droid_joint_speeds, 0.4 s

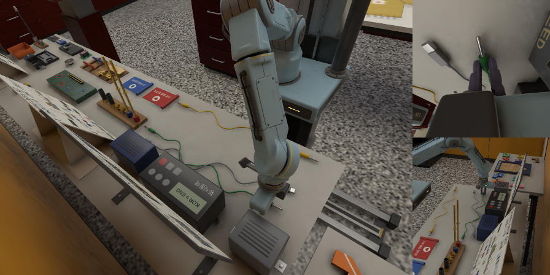R joints -8 55 29 95 -50 47 -51, 557 245 781, 0 0 -100, 100 8 0, 12. Torso joints 488. Base. Camera 868 370 1402, -46 -50 -74, -65 76 -11

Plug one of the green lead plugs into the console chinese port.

[0.14, -0.42, -0.05, 0.13, 0.35, 0.18, 0.52, 1.00, 0.000, 0.000, 0.000, 0.000]
